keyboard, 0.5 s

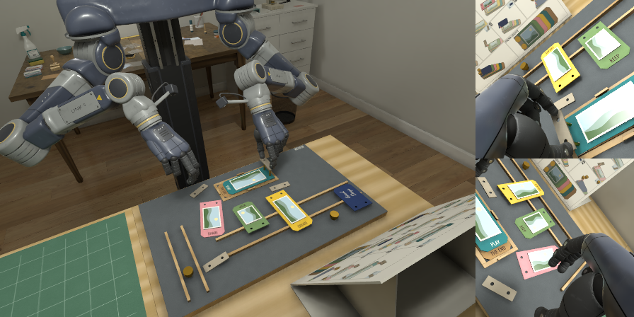R -169 448 530, 1 100 0, 77 -1 -63, 55, tips 15 12 124, 24 82 125, 6 82 125, -10 40 66, -21 39 60. L 52 495 623, 0 100 0, -44 0 90, 25, tips 15 -19 125, 15 -74 125, 6 -45 63, -10 -42 56, -22 -42 51. Base. Camera 571, -4 61 79, 100 6 0

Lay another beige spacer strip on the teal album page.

L> d1 f3 k1 j3 x15
